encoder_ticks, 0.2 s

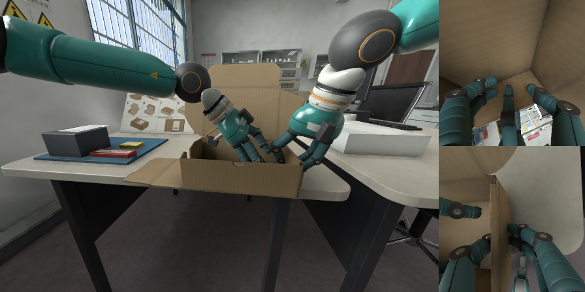R joints 118 66 -100 119 -110 56 -2, 516 -120 34, 32 14 -94, 1 -99 -15, 3, tips 0 -22 143, 12 -1 145, -12 -1 144. L joints 98 52 -77 105 -102 35 60, 523 -63 46, 19 -69 -70, 91 -14 38, 48, tips 0 33 145, 12 -32 146, -12 -32 146. Torso joints 369. Base. Head 7 18. Camera 186 11 185, 94 11 -31, 12 -99 0
3395,2795,907,3401,797,2682,2028,3,0,-22,143,12,-1,145,-12,-1,144,3163,2637,1167,3241,885,2447,2726,48,0,33,145,12,-32,146,-12,-32,146,369,0,0,2048,2126,2256

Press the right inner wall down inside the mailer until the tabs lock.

3392,2791,905,3398,795,2681,2029,0,0,0,134,12,-26,128,-12,-24,128,3160,2600,1163,3218,849,2447,2749,48,0,34,145,12,-32,146,-12,-32,146,369,0,0,2048,2125,2255
